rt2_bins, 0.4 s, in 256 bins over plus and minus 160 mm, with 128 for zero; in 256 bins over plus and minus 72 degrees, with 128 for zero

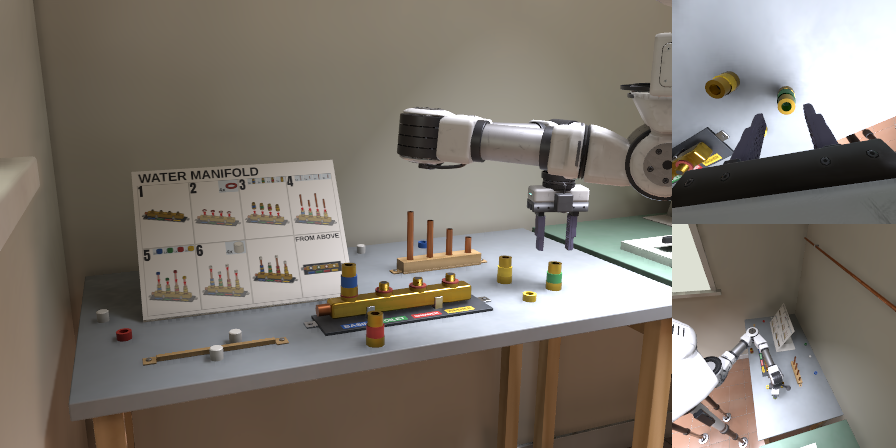R 498 -250 917, 0 0 -100, -74 -67 -1, 50. Base. Camera -32 1021 1292, 65 -72 -24, -75 -66 -2

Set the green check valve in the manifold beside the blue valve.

0 127 128 123 128 128 128 139 128 128 128
